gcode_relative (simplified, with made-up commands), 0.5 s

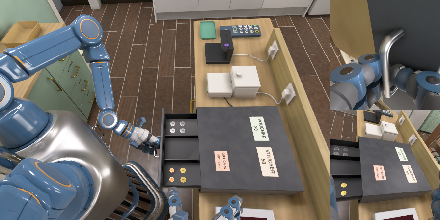R 271 -371 316, 83 39 -39, 51 -81 29, 115, tips 0 -72 116, 15 70 117, -15 70 117. L 322 -90 44, 37 -69 -62, 46 -45 77, 0, tips 0 15 114, 15 -6 117, -15 -9 119. Camera 195 -389 795, 31 45 -84, 75 -66 -8

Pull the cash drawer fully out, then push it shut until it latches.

T2 G91 G1 X-32.2 Y31.4 Z0.1
